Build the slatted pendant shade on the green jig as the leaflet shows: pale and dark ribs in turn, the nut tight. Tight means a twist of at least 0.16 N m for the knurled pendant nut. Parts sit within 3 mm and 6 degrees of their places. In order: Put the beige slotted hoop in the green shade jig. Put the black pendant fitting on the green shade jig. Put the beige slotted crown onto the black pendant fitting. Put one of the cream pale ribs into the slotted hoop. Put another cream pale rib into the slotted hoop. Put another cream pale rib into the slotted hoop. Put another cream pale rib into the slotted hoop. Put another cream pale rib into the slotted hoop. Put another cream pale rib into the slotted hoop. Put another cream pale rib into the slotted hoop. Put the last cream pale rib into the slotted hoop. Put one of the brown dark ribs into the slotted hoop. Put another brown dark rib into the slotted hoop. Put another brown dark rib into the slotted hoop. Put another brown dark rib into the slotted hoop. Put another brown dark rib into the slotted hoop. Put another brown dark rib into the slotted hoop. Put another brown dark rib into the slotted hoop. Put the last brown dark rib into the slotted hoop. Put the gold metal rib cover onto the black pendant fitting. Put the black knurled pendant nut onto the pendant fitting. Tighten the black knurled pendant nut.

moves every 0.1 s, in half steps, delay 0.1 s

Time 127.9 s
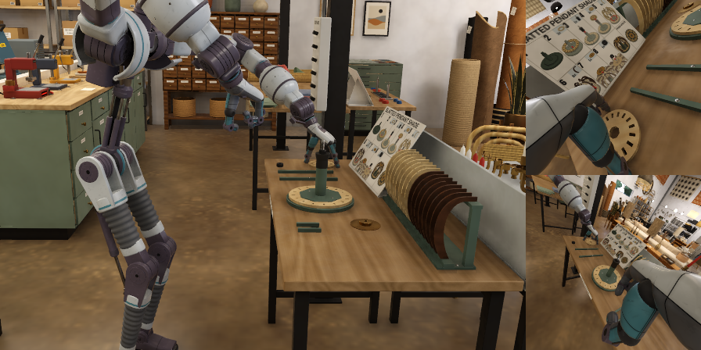C517 R486584622494599512577497564023t524528633i525588635m509554592e395450597 L569655803500600500412500547086t521515651i521370652m509446594e474542882

Li500511502
L499506503t500492501i501510502
Lt500494501i501508502m500500499
Lt501482503i502520503m500500497
Lt501470503i502532503m500501496
Lt501465502i502536501m500501496
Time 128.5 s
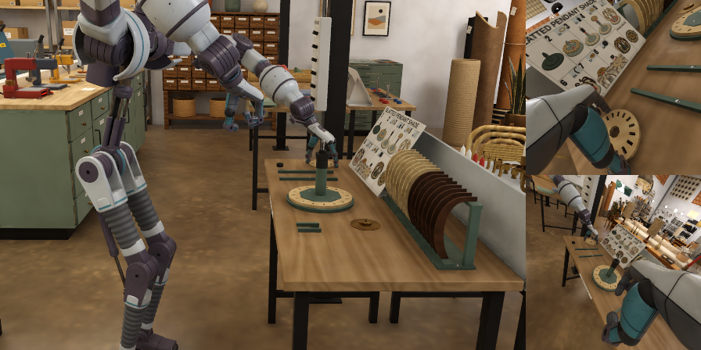C517 R486584622494599512577497564023t524528633i525588635m509554592e395450597 L569655803500600499412500547075t521507653i521378654m509446592e473542882

Lt501465502i502536501m500500496
Lm500500496
Lm500500496
Lm500500496
hold
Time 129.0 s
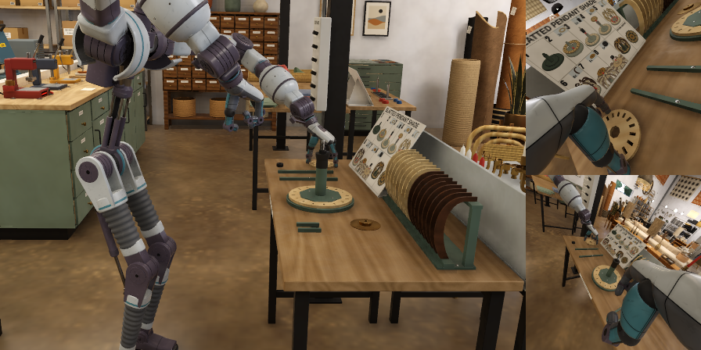C517 R486584622494599512577497564023t524528633i525588635m509554592e395450597 L569655803500600499412501547073t521506653i520380654m509447586e473542882

L499506503m500500496
L499502503
L498494501e500492500
L500482500m500499498e499486503
L500470491500498500500e497486504
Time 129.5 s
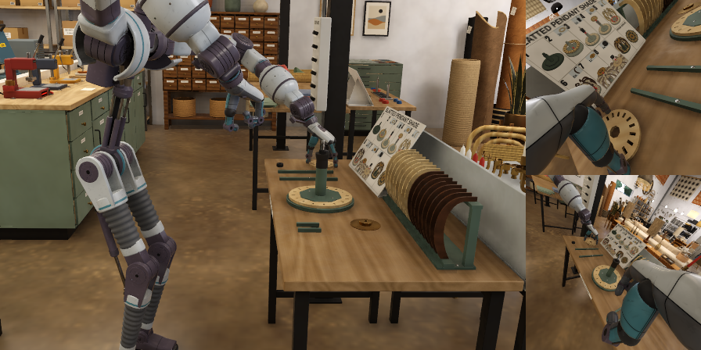C517 R486584622494599512577497564023t524528633i525588635m509554592e395450597 L569655803500600500412500547073t521506653i520380654m509447580e473541882

L494466474e502494499
L494456449502496499500m500498499e508492494
L490456422502492499500e522498482
L488456405501490502500e530500476
L487454399501492502500e539500467
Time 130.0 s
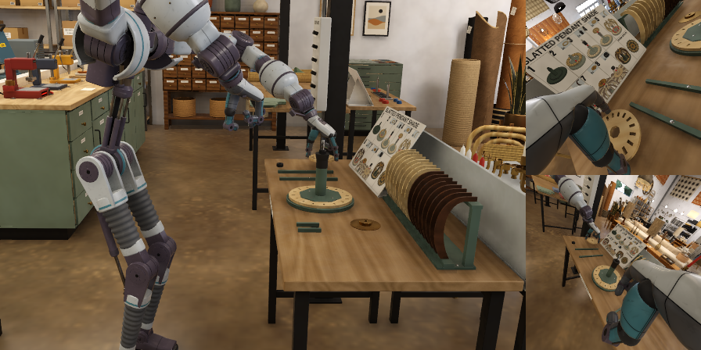C517 R486583622494599512577497564023t524528633i525588635m509554592e395450597 L568645793500600500410500544074t521506653i520380654m509444578e475539881

L487452396500492500500e542498463
L486452397500492500500e544498459
L487452399500492500500e548496453
L487450399500492500500e550494448
L488448398500490500500e550492443
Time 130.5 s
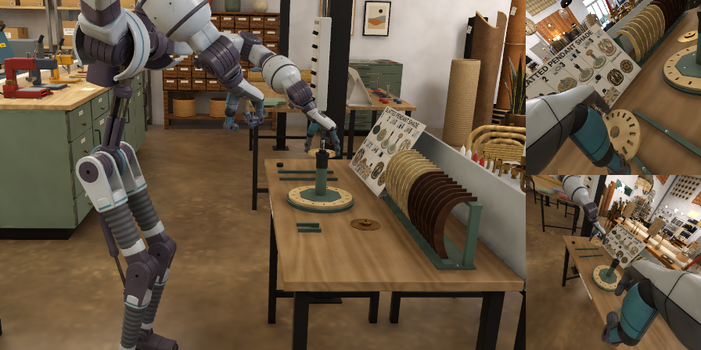C517 R486584622494599512577497564023t524528633i525588635m509554592e395450597 L564631764500600500407500536074t521506653i520380654m509444578e488538868

L487450399500490500500e551492438
L488448401502492499500e552490435
L486446402503492501500e552486431
L488440401500492500500e550482427
L487440404500492500500e547478424
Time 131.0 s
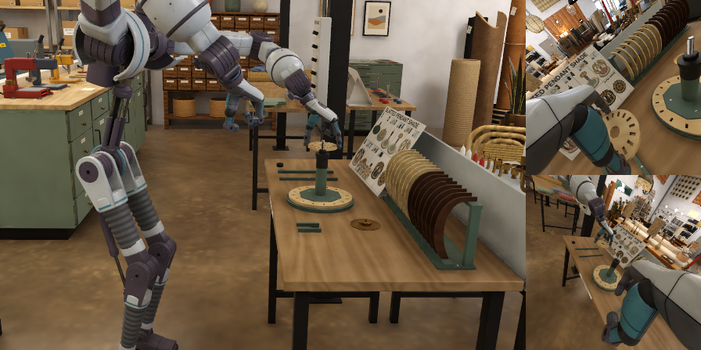C517 R486584622494599512577497564023t524528633i525588635m509554592e395450597 L561618740500600500404500528074t521506653i520380654m509444578e499536855

L486444406500490500500e544478419
L488438405500490500500e542476416
L488442407502492499500e540476415
L489452409503494501500e536480412
L490458411500494500500e531480415
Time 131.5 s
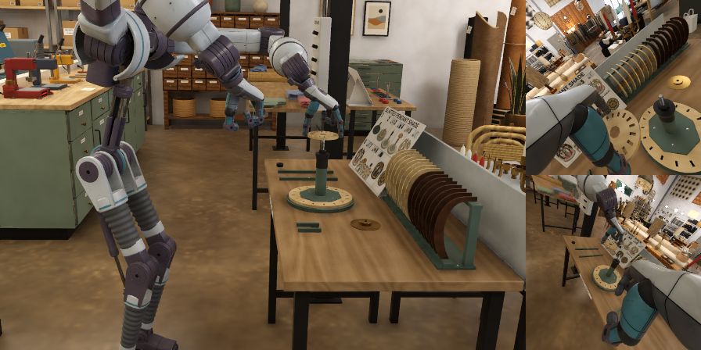C517 R486584622494599512577497564023t524528633i525588635m509554592e395450597 L557603715500600500402500520074t521506653i520380654m509444578e510530834

L489470413500494500500e525486417
L489486420e522496419
L490498424e518500426
L490508433e514506435
L493508452499500498500e507506452
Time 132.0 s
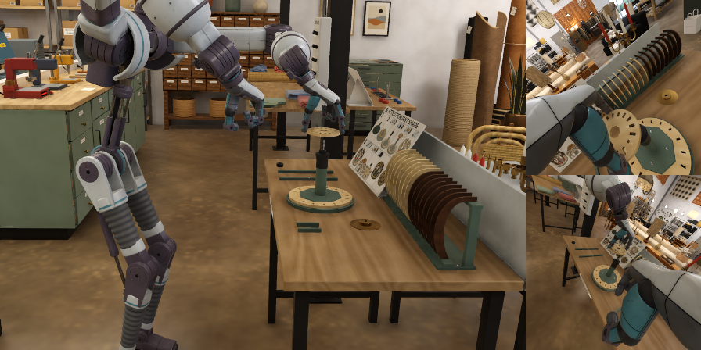C517 R486584622494599512577497564023t524528633i525588635m509554592e395450597 L554596693499600500401499516074t521506653i520380654m509444578e517527812

L496504471
L498504487
hold
L501498502
hold
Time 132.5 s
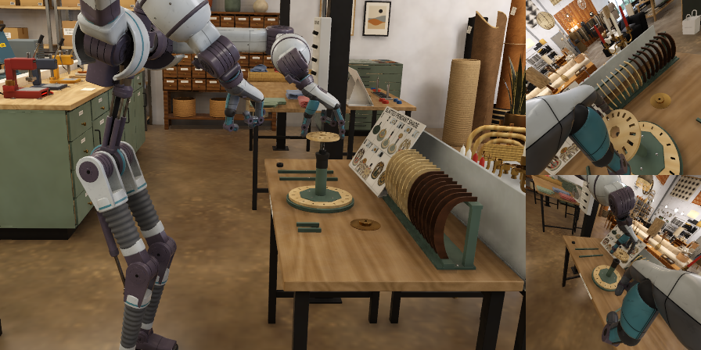C517 R486584622494599512577497564023t524528633i525588635m509554592e395450597 L553597685500600500401500516074t521506653i520380654m509444578e518528805

hold
hold
hold
L503504501498502501500
L505510502499506503500
L505522502t500465501
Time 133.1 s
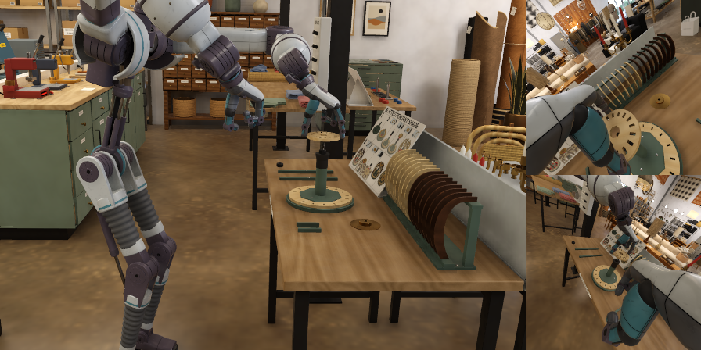C517 R486584622494599512577497564023t524528633i525588635m509554592e395450597 L554598685500600499402500517074t521506653i520380654m509444578e518529805

L503532501500502500500
L500536500
L500532500
L499522498e501506497
L500514500
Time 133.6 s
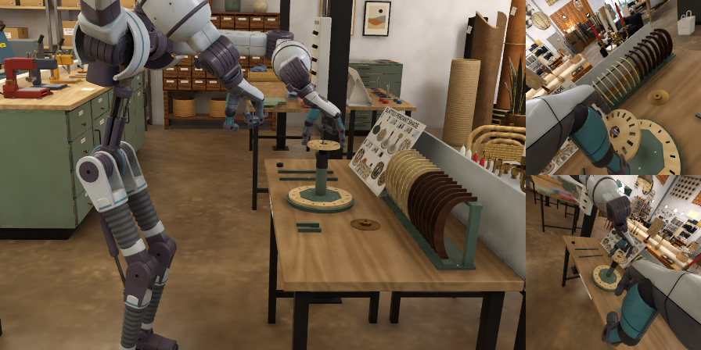C517 R486584622494599512577497564023t524528633i525588635m509554592e395450597 L554606685499600500402499519074t521506653i520380654m509444578e518534805

L500504500
hold
hold
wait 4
L497504499
L497510499503500501500
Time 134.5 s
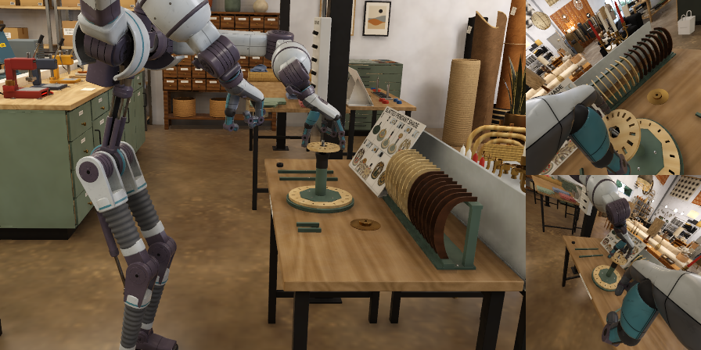C517 R486584622494599512577497564023t524528633i525588635m509554592e395450597 L554607685499600500402500519074t521506653i520380654m509444578e518534805

L497512499
L500510500
L500508500
L500508500
hold
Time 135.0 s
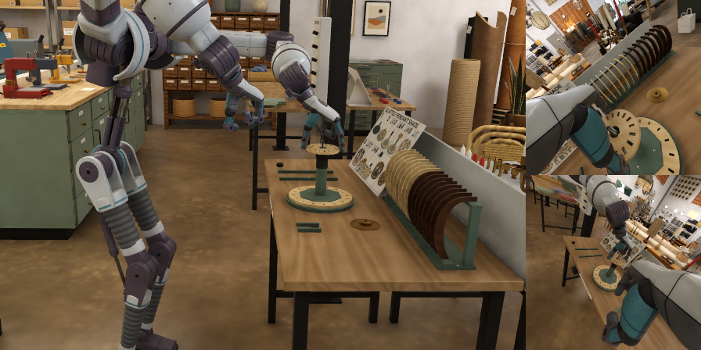C517 R486584622494599512577497564023t524528633i525588635m509554592e395450597 L554609685499600501402499519074t520506653i520380654m509444578e518534804

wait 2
L500506500
L501502502
L501498502
L500494500
L500490500
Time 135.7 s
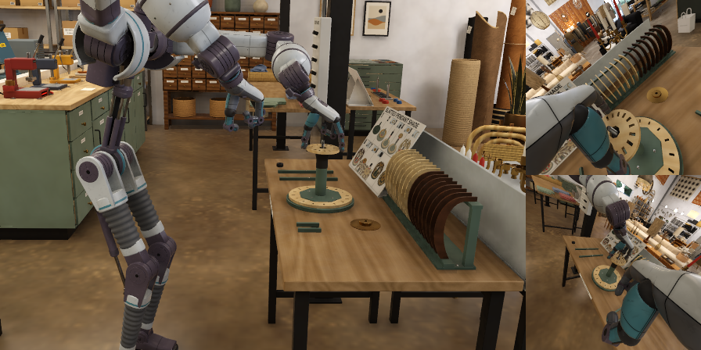C517 R486584622494599512577497564023t524528633i525588635m509554592e395450597 L554608685499600501402499519074t520506653i520380654m509444578e518534804

L500490500
hold
hold
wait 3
Lt502465502i503534501
hold
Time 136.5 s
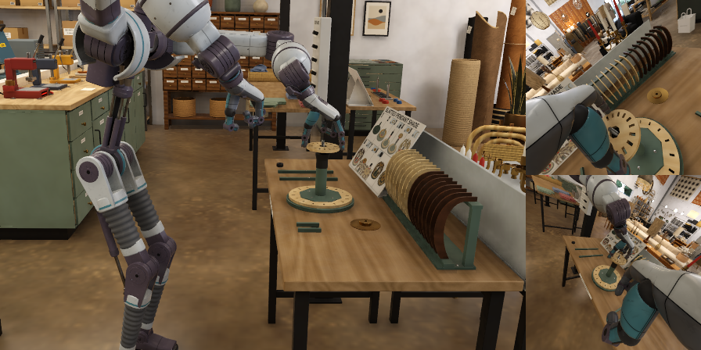C517 R486584622494599512577497564023t524528633i525588635m509554592e395450597 L554607685499600501402499519074t520506653i520380654m509444578e518534804

hold
L500504500
L500508500497498499500
L500510500
L501510502
L500506500
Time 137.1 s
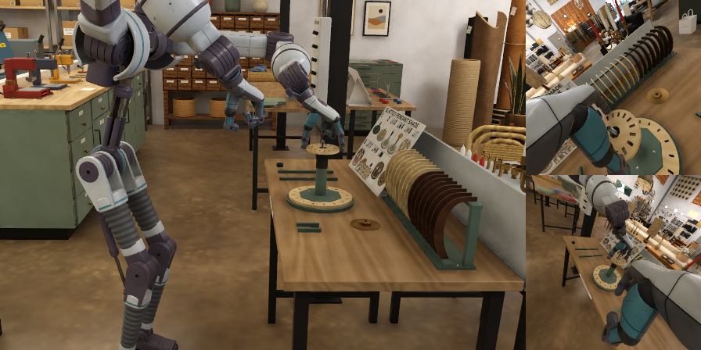C517 R486584622494599512577497564023t524528633i525588635m509554592e395450597 L554609685500600500402500518074t520507653i521380654m509444578e518535805

L500508500
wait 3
L500504500
L500502500
L500496500
L500492500e500488500
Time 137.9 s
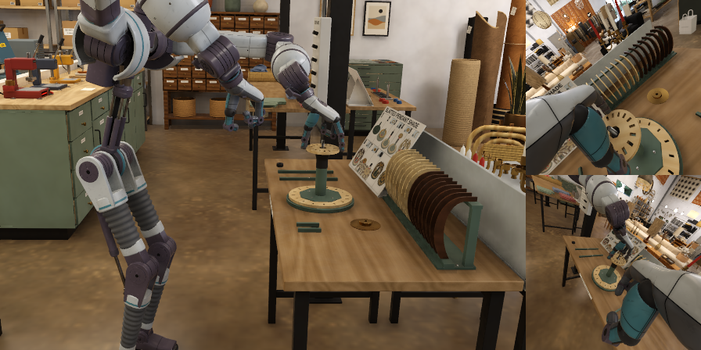C517 R486584622494599512577497564023t524528633i525588635m509554592e395450597 L554609685499600500402500518074t521507653i521380654m509444578e518535805

L500490500t503464502
L500490500
hold
hold
hold
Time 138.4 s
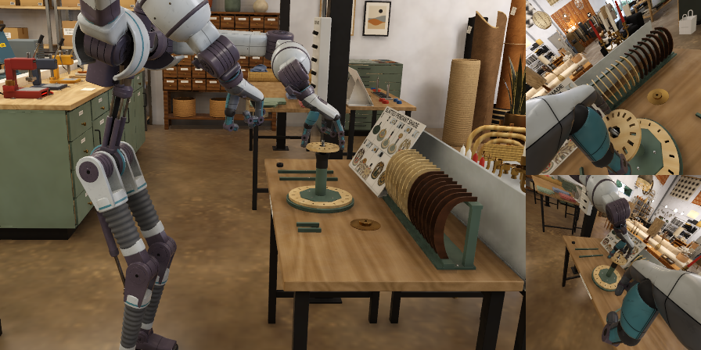C517 R486584622494599512577497564023t524528633i525588635m509554592e395450597 L554607685500600500402500518074t522507653i521380654m509444578e518534805

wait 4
L500502500500504500500
L500502500500508500500t500464502
L500500500500512500500
L500500500500518500500
L500500500500522500500
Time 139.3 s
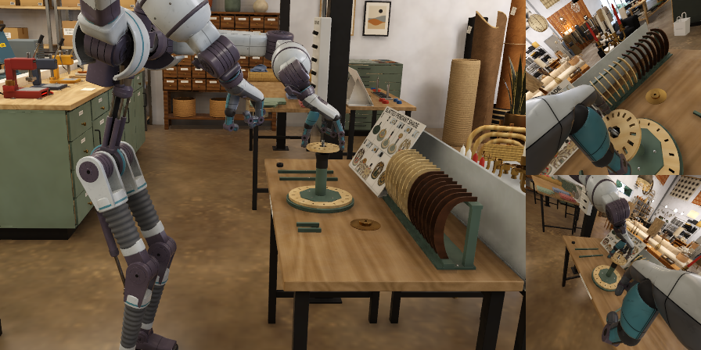C517 R486584622494599512577497564023t524528633i525588635m509554592e395450597 L554607685500600500403500525074t522507653i521380654m509444578e517534807

L500502500500524500500
L501502502500522500500
L501502502500522500500e499492516
L500500500500524500500
L500500500501522502500
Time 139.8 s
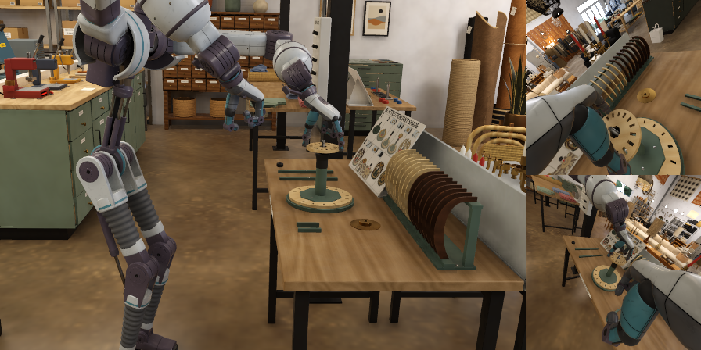C517 R486584622494599512577497564023t524528633i525588635m509554592e395450597 L554608685500600501411500545074t521507653i521380654m509444578e517533811

L502500499500518500500
L502504499498514501500
L500510500
L500508500
L500508500500500500500
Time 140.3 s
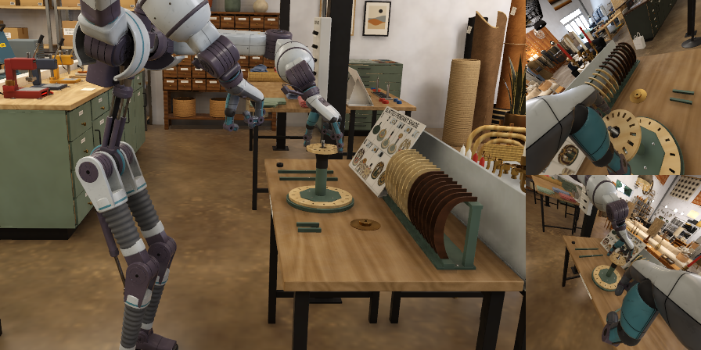C517 R486584622494599512577497564023t524528633i525588635m509554592e395450597 L554608685500600501417499556074t521507653i521380654m509444578e517533813

hold
L500502500
hold
hold
L500502500
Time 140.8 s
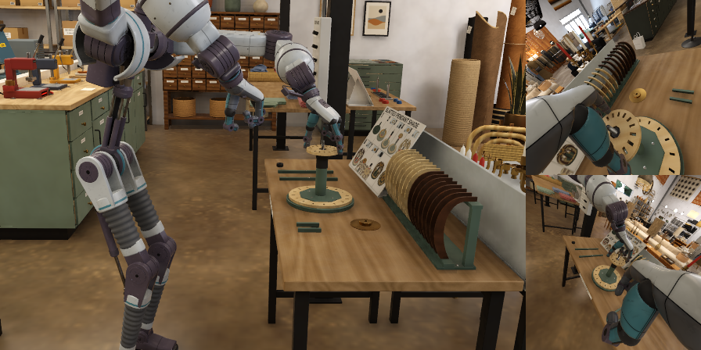C517 R486584622494599512577497564023t524528633i525588635m509554592e395450597 L554610685500600501417499556074t521507653i521380654m509444578e517534813

L500504500
L500506500
L500506500
L500506500
L500504500
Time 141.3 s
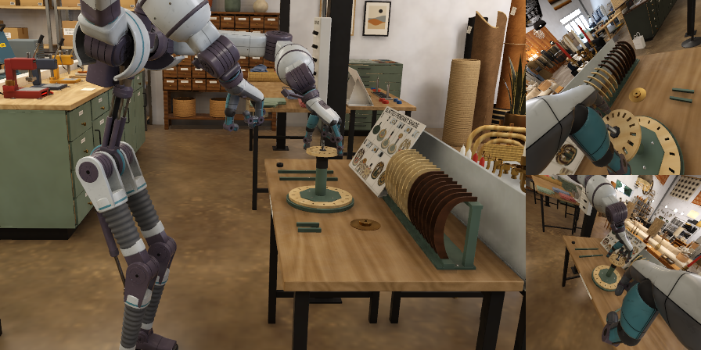C517 R486584622494599512577497564023t524528633i525588635m509554592e395450597 L554611685500600501417499556074t521507653i521380654m509444578e517535813

hold
L500502500
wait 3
Lt500482502i501517502
Lt501500500i500501500
Lt500501500i500499500
hold
Lt500500501i500500501
Li500500501
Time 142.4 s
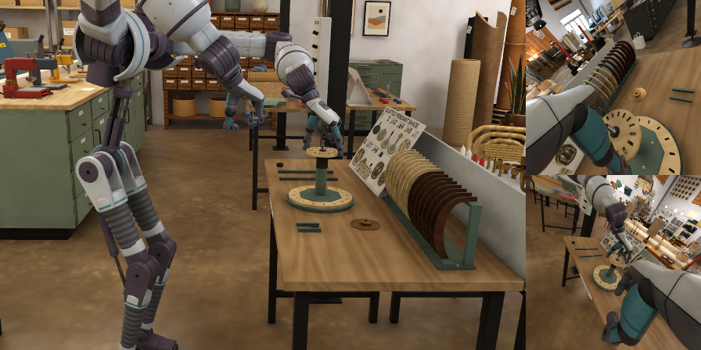C517 R486584622494599512577497564023t524528633i525588635m509554592e395450597 L554611685500600501417499556078t522509653i520378654m509444578e517535813

Lt500504499i500496499m500500501
Lt500505498i501491497m500501506
Li501492498m500502509
Lt500502500i501497500m500502509
Lm500500507
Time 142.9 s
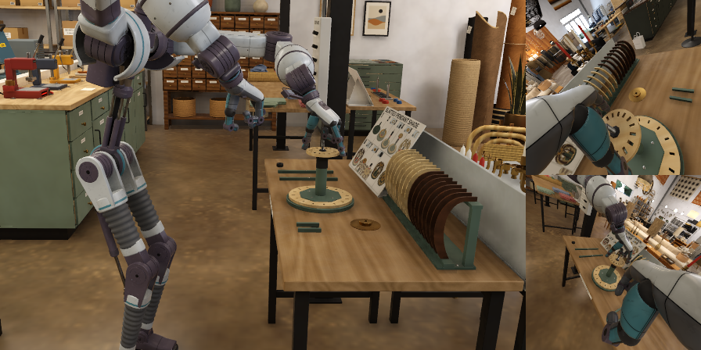C517 R486584622494599512577497564023t524528633i525588635m509554592e395450597 L554611685500600501417499556086t521514651i521369652m509445584e517535813

Lm500500505
hold
Lm500500502
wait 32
Ri500500501m500500501
Rt500496506i500506508m499500508
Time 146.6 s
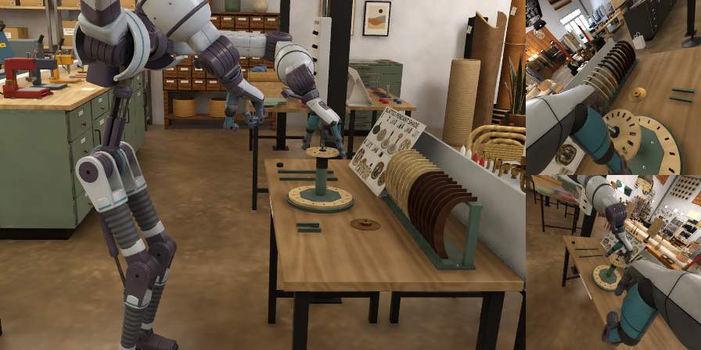C517 R486584622494599512577497564023t524528633i525588636m509554593e395450597 L554611685500600501417499556086t521514652i522370653m509446593e517535813

Rt500484517i501520517m498508531
Rt499469519i505533517m499538554
Rt499466511i506531508m499567549
Rt498477502i507514501
Ri505506498m503534504
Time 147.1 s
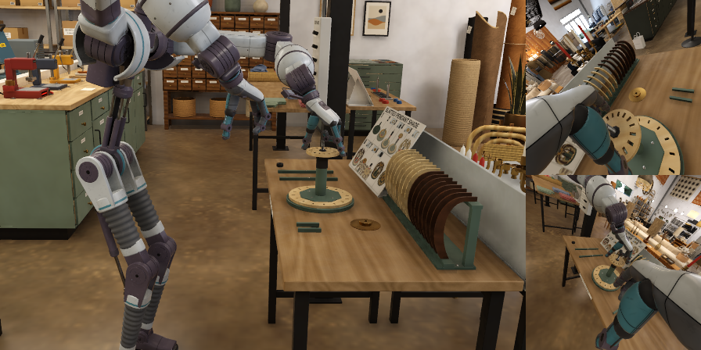C517 R486584622494599512577497564110t523491653i531627654m507614655e395450597 L554611685500600501417499556086t521514652i522370653m509446593e517535813

Rt498495499i503503499m502517500
hold
hold
Rm500501500 L500492500
L500480500
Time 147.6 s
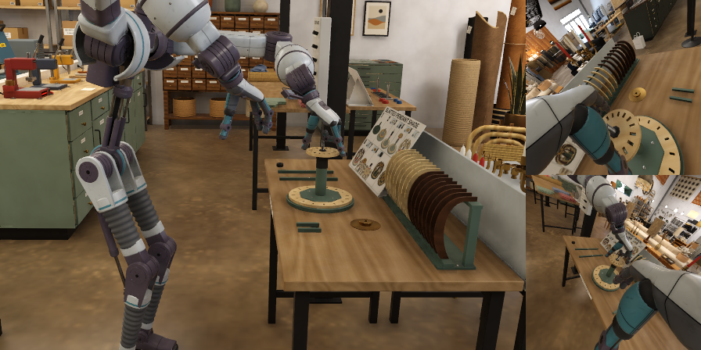C517 R486584622494599512577497564119t521486652i534630653m509630655e395450597 L554611685500600501417499556086t521514652i522370653m509446593e517535813

L500460500e500472500
L498448501e499464503
L492442511
L484450526
L471460549
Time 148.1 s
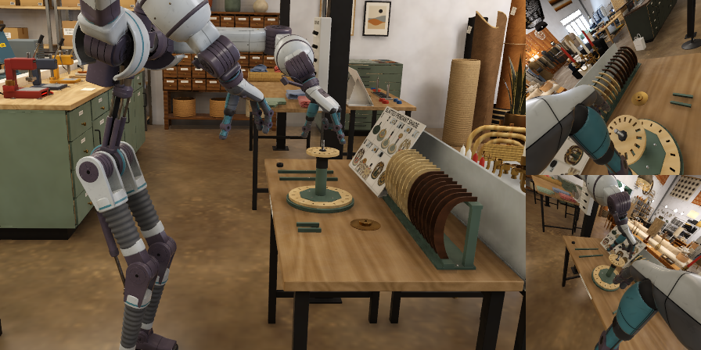C517 R486584622494599512577497564119t521486652i534630653m509630655e395450597 L552599687500600501417499556086t521514652i522370653m509446593e516528816

L460466567e480476571
L448476583e473480583
L444478592e466484592
L441482595e459490595
L441482595e454490595
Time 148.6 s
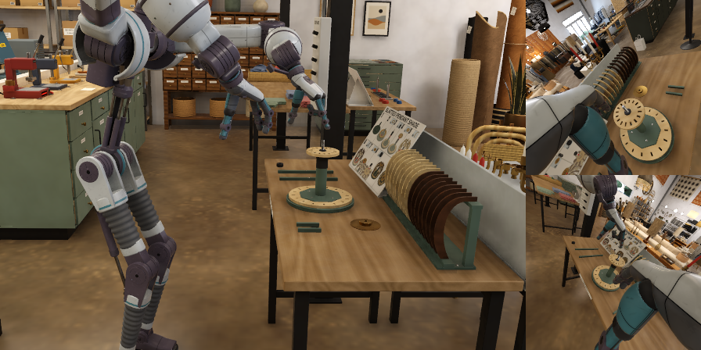C517 R486584622494599512577497564119t521486652i534630653m509630655e395450597 L541592706501600500417500556086t521514652i522370653m509446593e510524833

L441482595e449490593
L441484595e444492594
L441480595e437492593
L441482595e430494592
L444482592e426496587
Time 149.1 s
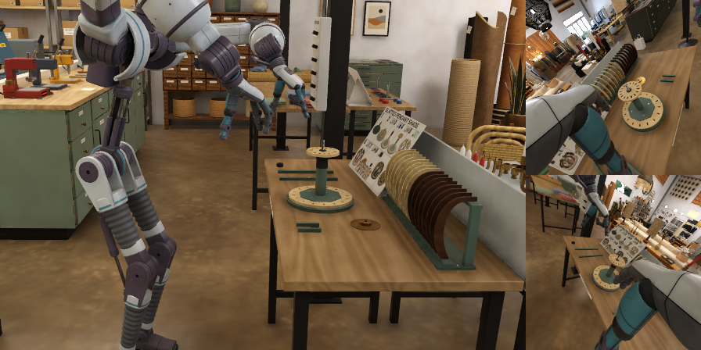C517 R486584622494599512577497564119t521486652i534630653m509630655e395450597 L525587731501600500417500556086t521514652i522370653m509446593e496522859

L447484585e425498581
L459490566
L474494542
L489498519
hold
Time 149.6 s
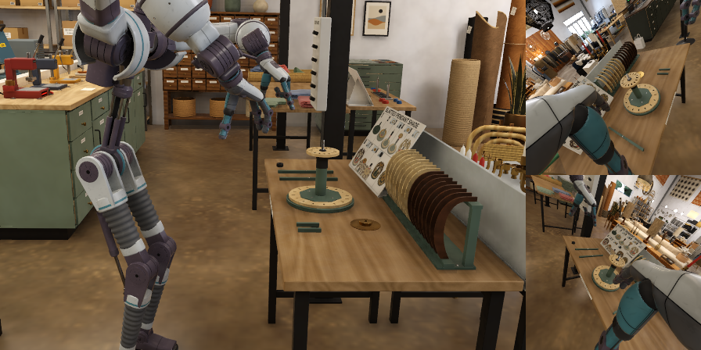C517 R486584622494599512577497564119t521486652i534630653m509630655e395450596 L515584749500600500417500556086t521514652i522370653m509446593e479522878

hold
hold
hold
hold
hold
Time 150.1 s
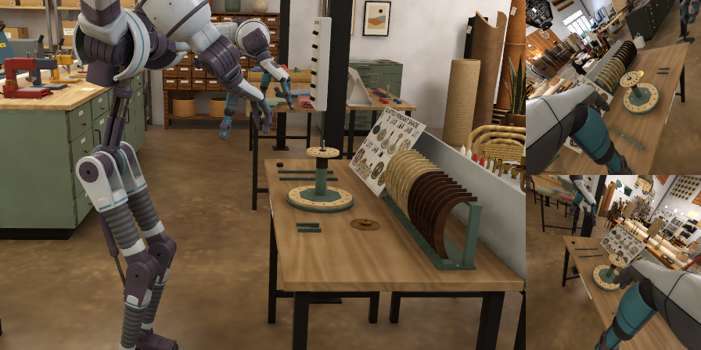C517 R486584622494599512577497564119t521486652i534630653m509630655e395450597 L515584749500600501417499556086t521514652i522370653m509446593e478522878

R501500497500502500500
R504498494501502497500
R504496491501504497500
R503496489503506496500
R504496487503508496500
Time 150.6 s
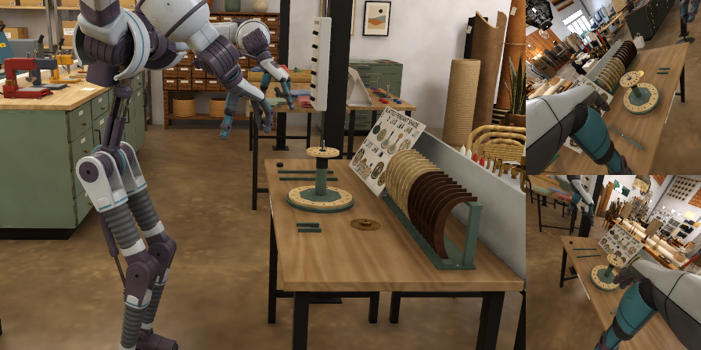C517 R487583621495599513578496562119t521486652i534630653m509630655e394451596 L515584749500600501417499556086t521514652i522370653m509446593e478522878

R505496484503508496500
R506494481502508495500
R508494480504510494500
R509494478505512493500
R510494475505514493500e465528475
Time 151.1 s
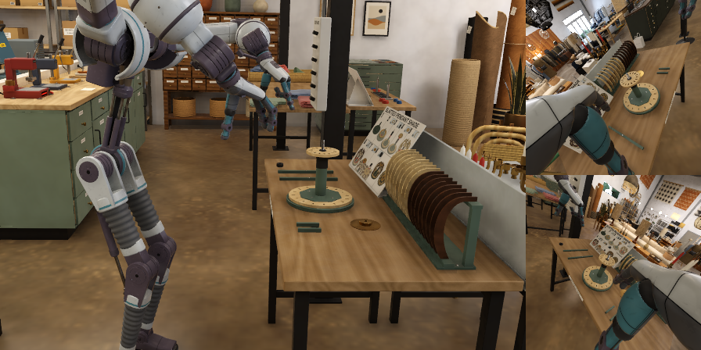C517 R489582616502599516583489554119t521486652i534630653m509630655e387454592 L515584749500600501417499556086t521514652i522370653m509446593e478522878

R509494473505514493500
R510494472507516492500
R510492472509516491500
R511494469509516491500 L500500500
R510496468508518489500
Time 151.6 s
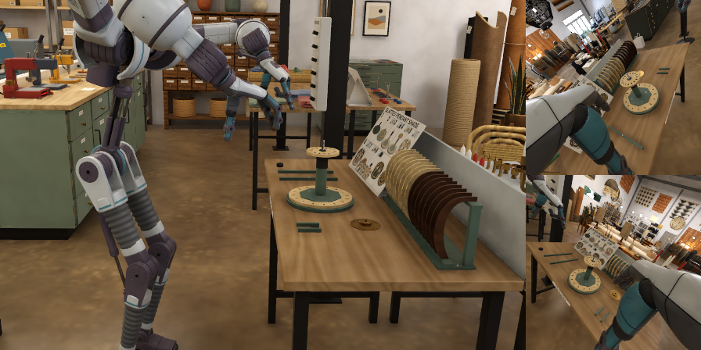C517 R492580608512597522589480541119t521486652i534630653m509630655e377462585 L515584749500600501417499556086t521514652i522370653m509446593e478522878

R512498467509520491500e456548471
R512498467511520490500e456552471
R512500467511520490500e459554472
R513502469512520489500
R515502468513520491500
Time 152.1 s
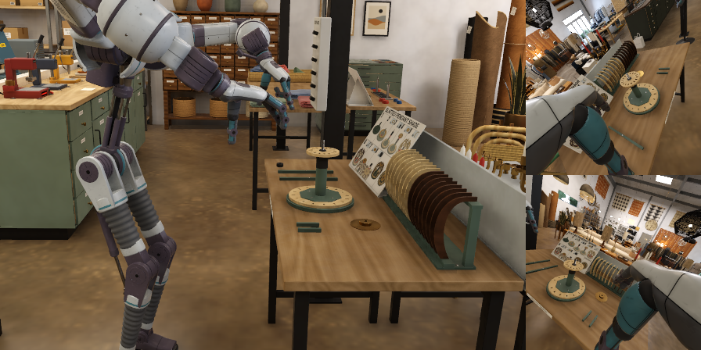C517 R496579600525593529592469522119t521486652i534630653m509630655e366476578 L515584749500600501417499556086t521514652i522370653m509446593e478522878

R516506469515520490500
R519506470515520490500
R519512475518520491500
R521514476518520491500
R523516479518520491500e475592477
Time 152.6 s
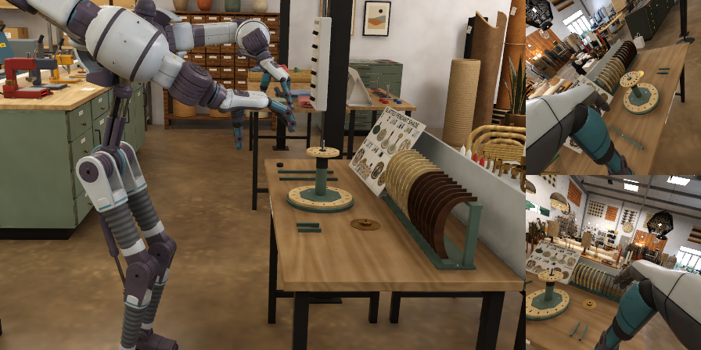C517 R501581594536586536592461502119t521486652i534630653m509630655e360489573 L515584749500600501417499556086t521514652i522370653m509446593e478522878

R527518482521520492500
R529520487521520492500
R532522493521518494500
R538522499523518493500
R542524503524516494500
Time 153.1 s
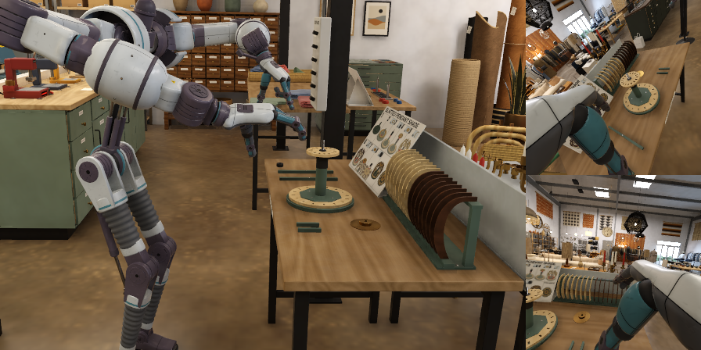C517 R509585590548576544588457478119t521486652i534630653m509630655e356511568 L515584749500600501417499556086t521514652i522370653m509446593e478522878

R546526510524516494500
R548526516524514494500
R555524524525512496500
R560522530525512496500
R570518541526510498500
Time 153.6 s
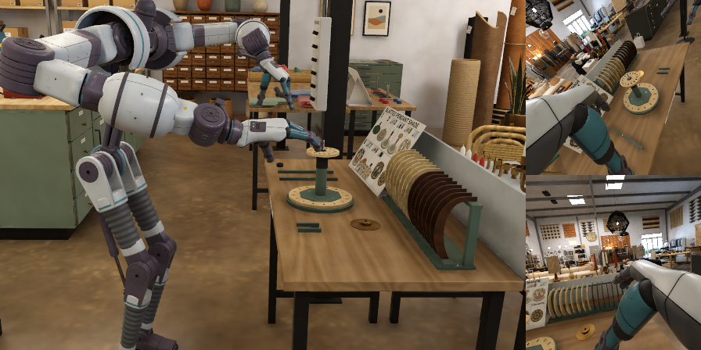C517 R524591596558561554581461456119t521486652i534630653m509630655e362541567 L515584749500600501417499556086t521514652i522370653m509446593e478522878

R569526548527508500500
R573514555526506498500
R571518565525506501500
R573510568523504502500
R574508575523504502500e574574525
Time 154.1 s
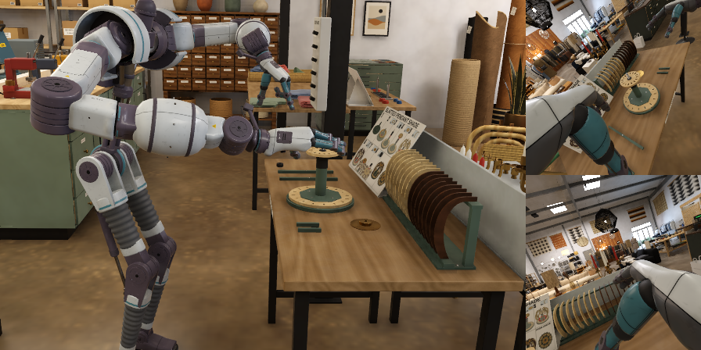C517 R541595610560548563579473445119t521486652i534630653m509630655e374560569 L515584749500600501417499556086t521514652i522370653m509446593e479522878

R578504579521502503500e578570530
R579502581520502503500e583566534
R579500581516504505500e583560536
R578496579514504506500
R578496579513504509500
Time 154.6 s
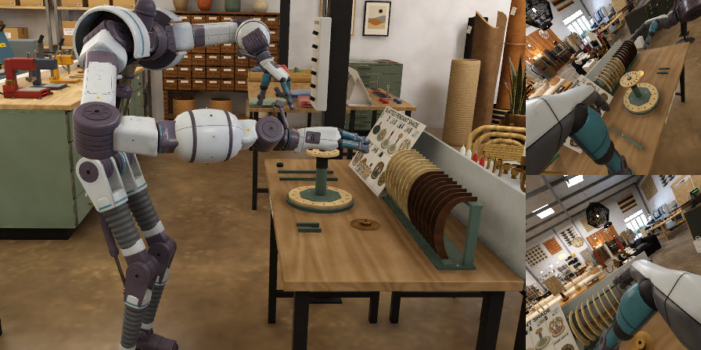C517 R563595633560538571579487440119t521486652i534630653m509630655e400579579 L515584749500600501417499556086t521514652i522370653m509446593e479522878

R579492576512506510500
R578494577510506511500e591536550
R576494578505506511500e591526550
R571494578500506513500e591520555
R566496581497506515500e589516560
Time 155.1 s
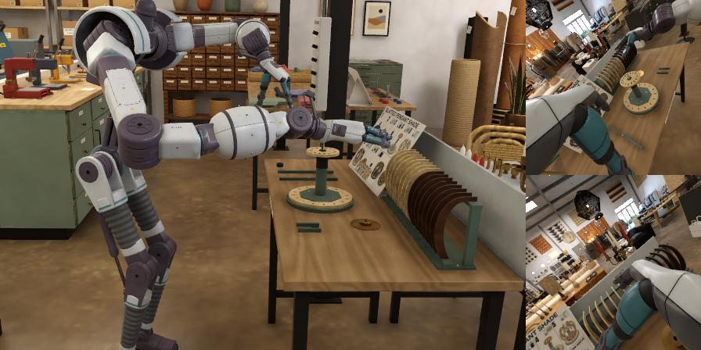C517 R582593652559537571577499437119t521486652i534630653m509630655e420586589 L515584749500600501417499556086t521514652i522370653m509446593e479522878

R561498584488504515500
R553504585478504518500
R543508584467502519500e587494561
R531510574457500522500e582486559
R518514562451500523500e575480554
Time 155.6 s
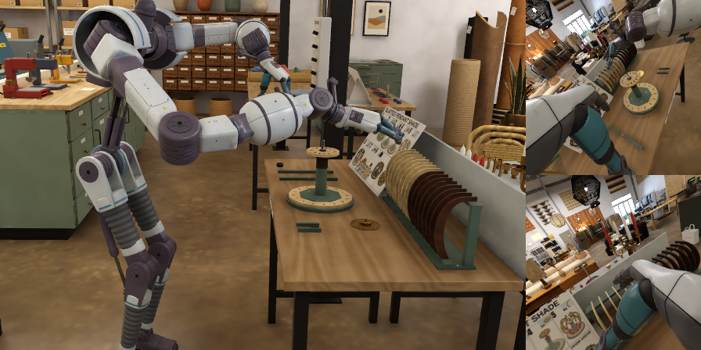C517 R597596675552562559576498435119t521486652i534630653m509630655e447586607 L515584749500600501417499556086t521514652i522370653m509446593e479522878

R509508549450500521500e566474550
R501510538450500521500e559474546
R500502531455502521500e558470547
R500502527460508523500e559468549
R505498527468516521500e561462554
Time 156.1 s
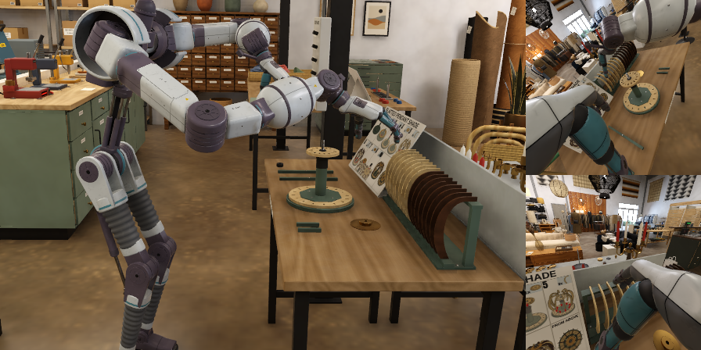C517 R597599683539587529577486437119t521486652i534630653m509630655e460581617 L515584749500600501417499556086t521514652i522370653m509446593e479522878

R511496526478524518500e561458559
R519490524489532510500e559456562
R523488522497538504500e553456560
R523490519504540498500e547460557
R523490515507538496500e539464550
